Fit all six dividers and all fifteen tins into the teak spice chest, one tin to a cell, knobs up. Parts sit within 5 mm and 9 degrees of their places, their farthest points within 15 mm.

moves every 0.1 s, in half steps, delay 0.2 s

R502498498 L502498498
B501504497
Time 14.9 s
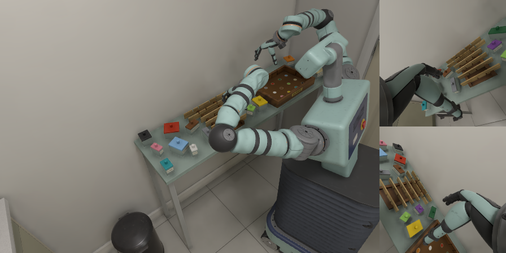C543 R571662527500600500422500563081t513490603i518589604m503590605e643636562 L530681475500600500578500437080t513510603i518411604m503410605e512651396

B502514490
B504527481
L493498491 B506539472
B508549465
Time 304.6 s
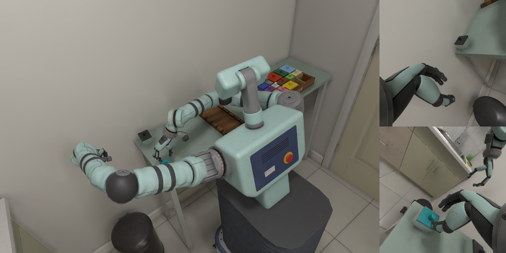C543 R446721441501600501410501457036t512515605i520564606m505563605e520688500 L384709428500600500521500402035t513485604i520437605m505436605e438649355

hold
hold
hold
hold
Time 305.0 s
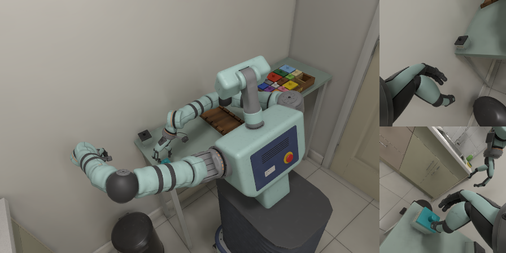C543 R445722441500600500410500457036t512515605i520564606m505563605e520689500 L384709428500600500521500402035t513485604i520437605m505436605e438649355

hold
R504498502 L504494501
hold
R504496501 L504496499
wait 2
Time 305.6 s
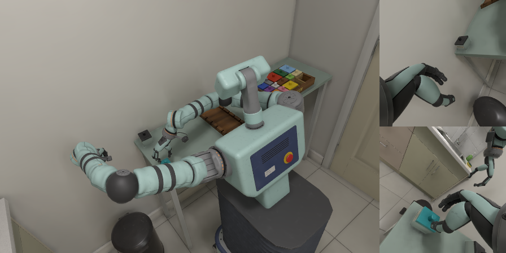C543 R446722441500600500410500457036t512515605i520564606m505563605e521689501 L384709428500600500521500402035t513485604i520437605m505436605e438649355

R504482501
R504464501
R502448498
R502442498
R504452499
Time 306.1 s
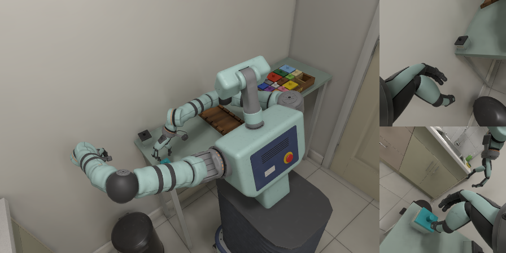C543 R446717441500600500410500457036t512515605i520564606m505563605e520685500 L384709428500600500521500402035t513485604i520437605m505436605e438649355

R504466501
R502480500
hold
hold
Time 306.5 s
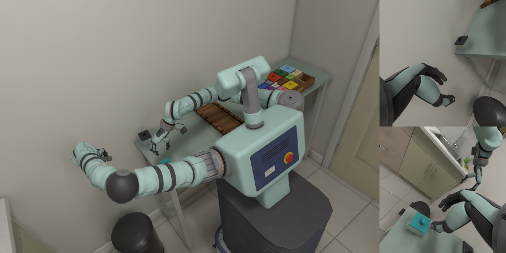C543 R446708441500600500410500457036t512515605i520564606m505563605e520680500 L384709428500600500521500402035t513485604i520437605m505436605e438649355

hold
R504498499
Re502480502
Re503458504
R502496502e504464502
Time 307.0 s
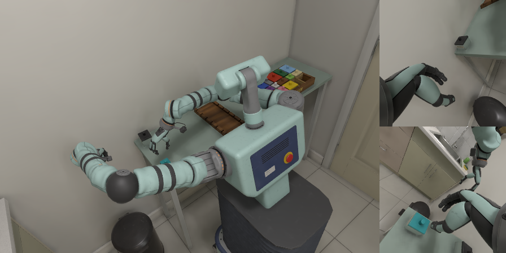C543 R446708441500600500410500457036t512515605i520564606m505563605e520678500 L384709428500600500521500402035t513485604i520437605m505436605e438649355

Re502484500
hold
hold
R504506499
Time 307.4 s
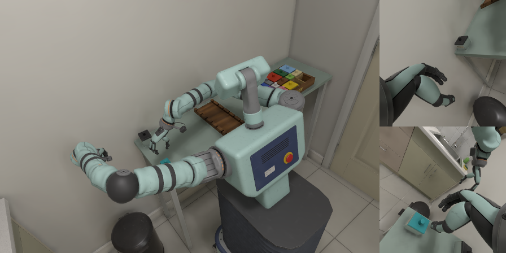C543 R445708441500600500410500457036t512515605i520564606m505563605e521672501 L384709428500600500521500402035t513485604i520437605m505436605e438649355

R506516497
R506530497
R504540499
R504542501
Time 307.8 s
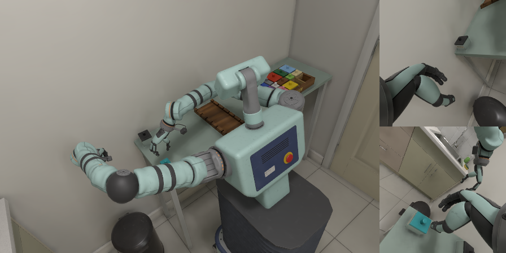C543 R446712441500600500410500457036t512515605i520564606m505563605e521675501 L384709428500600500521500402035t513485604i520437605m505436605e438649355

R504536501
R502522498
R502512498
hold
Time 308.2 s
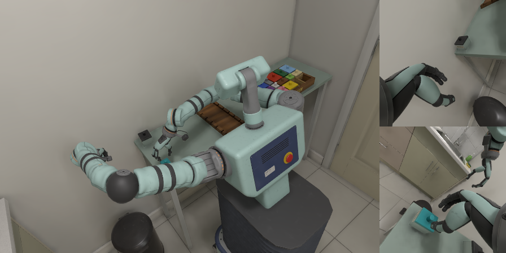C543 R446721441500600500410500457036t512515605i520564606m505563605e521680502 L384709428500600500521500402035t513485604i520437605m505436605e438649355

hold
hold
R504506501t500507500i500493499m500495500
R504514501t500512500i500488499m500489500
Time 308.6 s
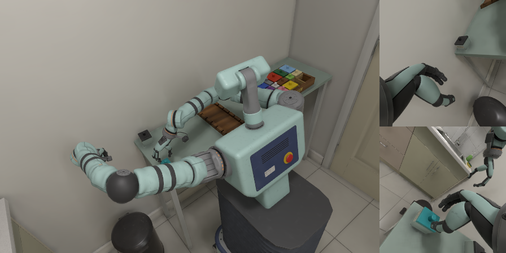C543 R446721441500600500410500457036t512515605i520564606m505563605e521681502 L384709428500600500521500402035t513485604i520437605m505436605e438649355

R502516498t500513500i500487500m500489500
R502516498502500502500t501502499i500499500m500499500
R502514498t501506498i500498499m500498499
R502512498t500503500i500497500m500496500
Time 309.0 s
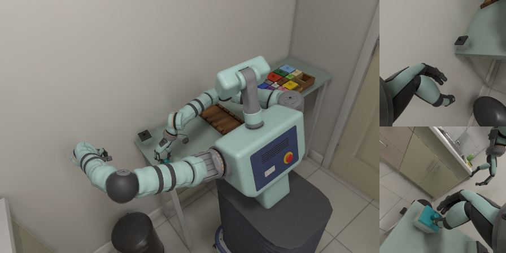C543 R446726441500600500410500457014t512527605i520553606m505554605e521683502 L384709428500600500521500402035t513485604i520437605m505436605e438649355

R504508501t500503500i500497500m500498500
R504504501t500506498i500496499m500497499
Rt501510496i499495498m500496498
Rt501507498m500497499
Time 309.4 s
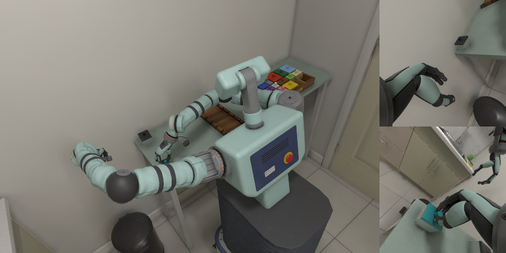C543 R446728441500600500410500457010t513529604i520551605m505552605e521685502 L384709428500600500521500402035t513485604i520437605m505436605e438649355

Rt501507498m500497499
hold
Rt501508498i500495499m500496499
R502496498
R502494498500500498500
R502494498t501509497i499494498m500496498
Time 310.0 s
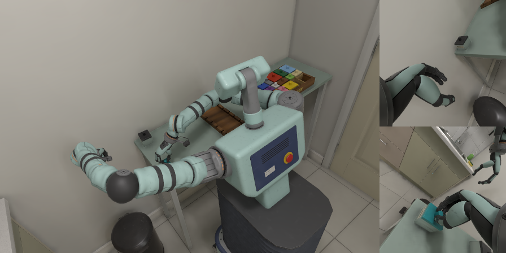C543 R446728441500600500410500457007t513530604i520550605m505551605e521685502 L384709428500600500521500402035t513485604i520437605m505436605e438649355

R502488498m499495498
R504472501
R506454503
R515432510500506500500
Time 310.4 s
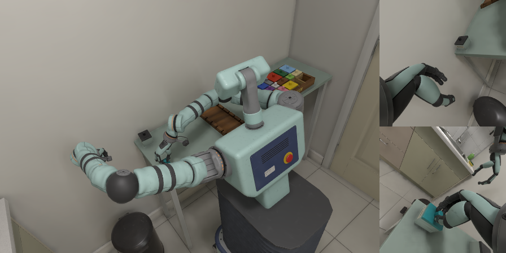C543 R446725441501600500410501457007t513531604i520549605m505550604e521683501 L384709428501600500521500402035t513485604i520437605m505436605e438649355

R529416522500512500500
R545424542500522502500
R557442562500532502500
R563464573498536500500
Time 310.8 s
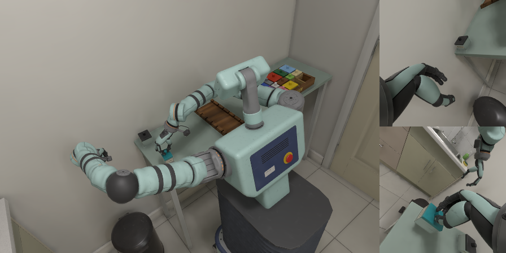C543 R451710446500600500406500466007t513531604i520549605m505550605e525672507 L384709428501600500521500402035t513485604i520437605m505436605e438649355

R565482577498536498500
R565492577500536498500
R565496577502538500500
R565496575502538500500
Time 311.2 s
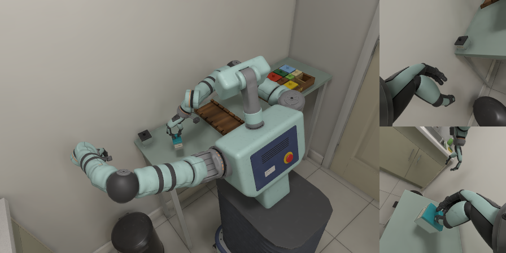C543 R465705463499600499400499493006t513531604i520549605m505550605e539663520 L384709428501600500521500402035t513485604i520437605m505436605e438649355

R567496575500536498500
R567496575500536498500
R569498573500538498500
R569496571500538498500
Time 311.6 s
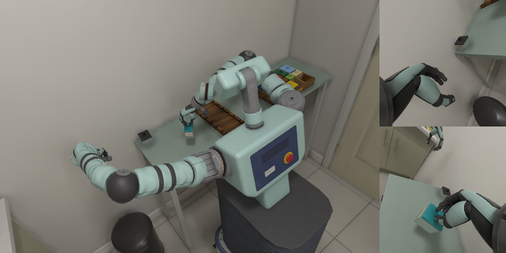C543 R478705480498600500402498521006t513531604i520549605m505550605e555658529 L384709428501600500521500402035t513485604i520437605m505436605e438649355

R569496571500538498500
R569496571502538500500
R572496570502538500500
R572496568500538498500
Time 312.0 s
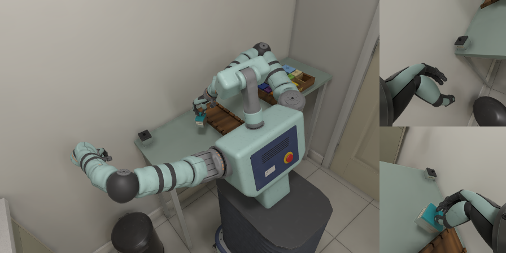C543 R493704496498600500412498548006t513531604i520549605m505550605e572653533 L384709428501600500521500402035t513485604i520437605m505436605e438649355

R572496566500538498500
R574496564502536498500
R576496564502538498500
R577496562500538498500
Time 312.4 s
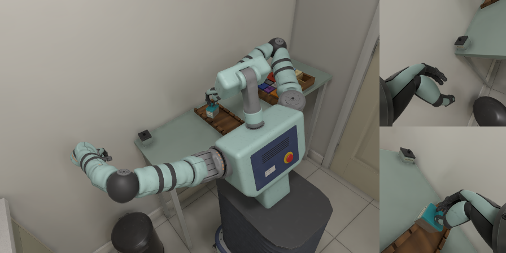C543 R509704511498600501429498570006t513531604i520549605m505550605e589651534 L384709428501600500521500402035t513485604i520437605m505436605e438649355

R577496560500538500500
R579498557500538500500
R581498557502538498500
R582496555502538498500
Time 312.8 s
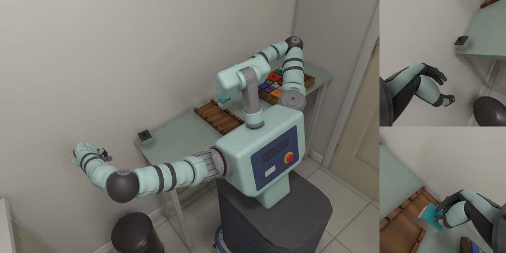C543 R525704524498600502452498588006t513531604i520549605m505550605e607651531 L384709428501600500521500402035t513485604i520437605m505436605e438649355

R582496553500538498500t500510497i498494498m501495498
R584496551500538498500
R584498551502538498500
R586496549502536498500
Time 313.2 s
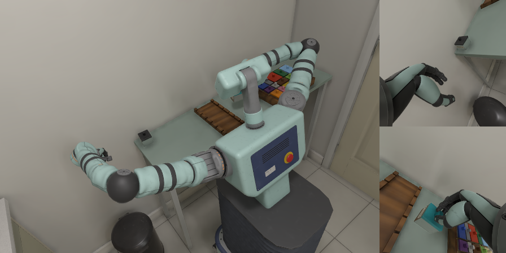C543 R543703536499600502478498598007t513530604i520549605m505550605e622653525 L384709428501600500521500402035t513485604i520437605m505436605e438649355

R587496547500538498500
R587496545500538498500
R589498544502538498500
R591498542502538498500
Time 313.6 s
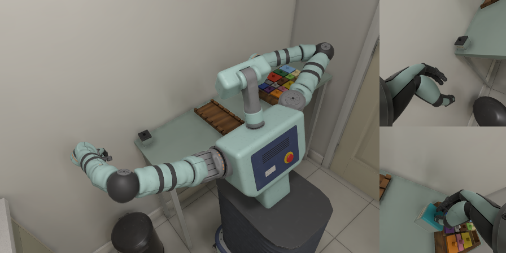C543 R561702547500600503506497600007t512530604i520549605m506550605e635657517 L384709428500600500521500402035t513485604i520437605m505436605e438649355

R591496542500538498500
R592496540500538498500
R592496538502538498500
R594496538502538498500
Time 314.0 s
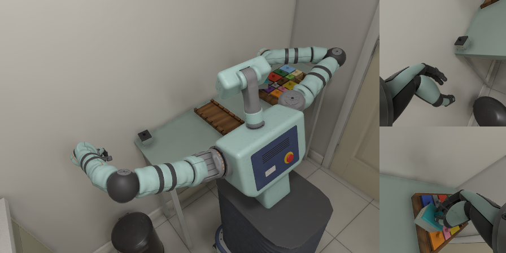C543 R581702556501600503534497594007t512530604i520549605m506550605e644659509 L384709428500600500521500402035t513485604i520437605m505436605e438649355

R594496536502538498500
R594496536500538498500
R594496534500536498500e512508485
R594498534502536498500e509510489
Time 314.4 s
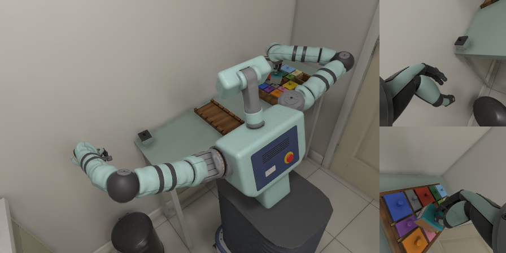C543 R601702565502600503559496580007t512530604i520549605m506550605e648660502 L384709428500600500521500402035t513485604i520437605m505436605e438649355

R594500534502536498500
R589506532500536498500
R583512529500534498500
R567524527502526498500
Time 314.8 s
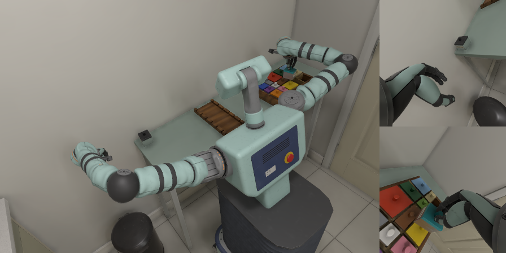C543 R621702572503600502579496561007t512530604i520549605m506550605e650662500 L384709428500600500521500402035t513485604i520437605m505436605e438649355

R547536524502520498500
R528534514500512498500t502510497i499495499
R512524504
R502512498
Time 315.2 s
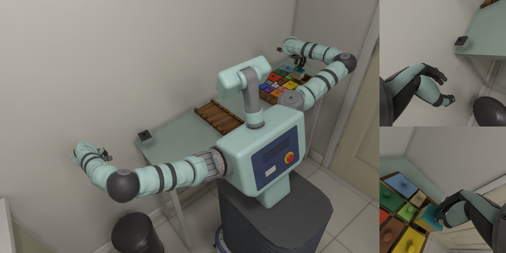C543 R631709578504600502587495548007t512530604i520549605m506550605e649661502 L384709428500600500521500402035t513485604i520437605m505436605e438649355

hold
hold
hold
hold
hold
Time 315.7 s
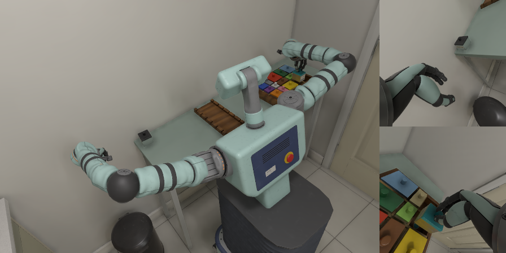C543 R631711578505600502587495548007t513530604i520549605m506550605e649661502 L384709428500600500521500402035t513485604i520437605m505436605e438649355

R498496498
hold
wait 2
R504510497501496504500
R505520495503494506500
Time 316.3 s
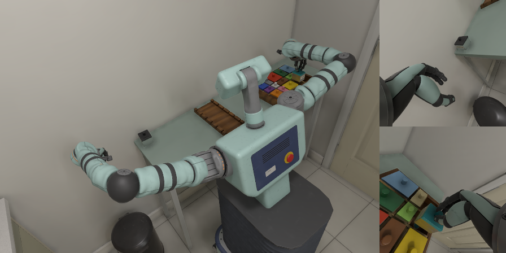C543 R631711578505600502587495548007t513530604i520549605m506550605e649661502 L384709428500600500521500402035t513485604i520437605m505436605e438649355

R505520495503496506500
R502516498
R500512498500498500500
R500512498
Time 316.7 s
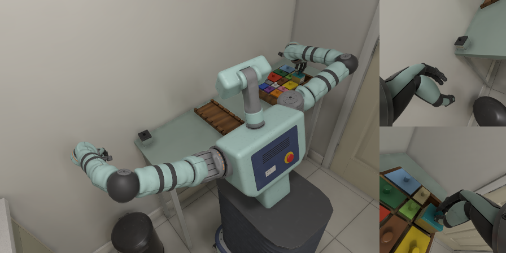C543 R632716577501600504586498551007t513530604i520549605m506550605e650661500 L384709428500600500521500402035t513485604i520437605m505436605e438649355

hold
hold
hold
R500506498e499508504
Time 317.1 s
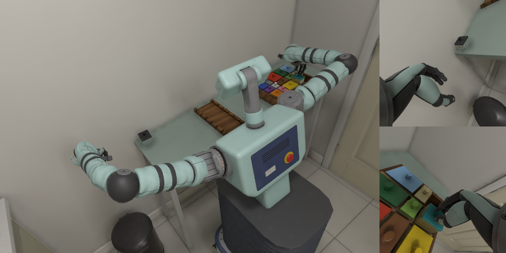C543 R632718577501600504586497551007t513530604i520549605m506550605e650661500 L384709428500600500521500402035t513485604i520437605m505436605e438649355

R500516498502498502500
R500520500
R500520498500500500500
R500520498
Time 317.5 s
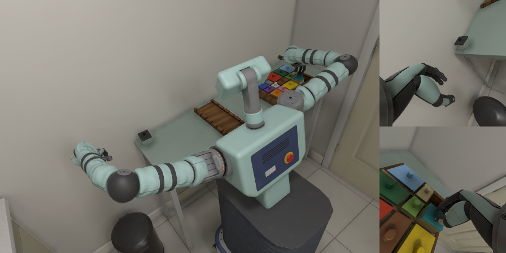C543 R631721577500600504585498552007t513530604i520549605m506550605e650663500 L384709428500600500521500402035t513485604i520437605m505436605e438650355

R500516498
R502508498
hold
hold
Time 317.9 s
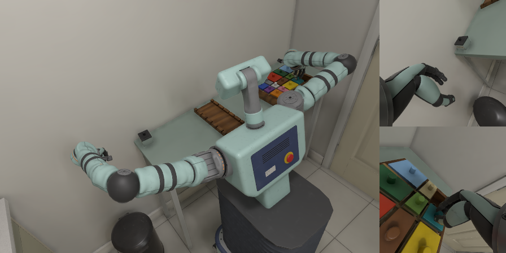C543 R631725577500600504585498552007t513530604i520549605m506550605e650662501 L384709428500600500521500402035t513485604i520437605m505436605e438650355

Rt500508497i499496498m499496498
Rt500503499i500499499m500498499
Rt500499500i500501500m500501500
R500496498t500499500i500501500m501502500
Rt500498500i500502500m500502500
Rt500498500i500502500m500502500
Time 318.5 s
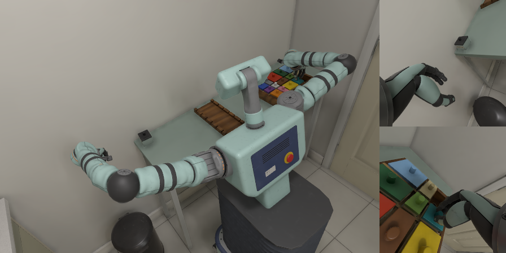C543 R631725577500600504585498552010t513529604i520551605m506552605e650662501 L384709428500600500521500402035t513485604i520437605m505436605e438650355

Rt500494500i500507500m500506500
Rt500488500i500511500m500511500
Rt500489500i500510500
Rt500492500
Ri500503500
